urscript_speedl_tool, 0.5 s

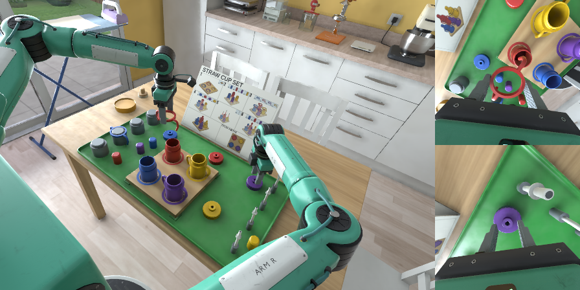R 218 665 571, 1 100 0, 16 0 -99, 40. L -138 514 713, 0 100 0, -17 0 -99, 67. Base. Camera 721, 7 67 74, 99 -10 0

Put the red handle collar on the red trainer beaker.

speedl(in_tool([0.001, 0.001, 0.000, 0.00, 0.00, 0.00]), a=5) # right
rq_move(162) # right
speedl(in_tool([0.056, 0.071, 0.139, 0.00, 0.00, 0.00]), a=5) # left
rq_move(135) # left
set_base([0.000, 0.000, 0.000])
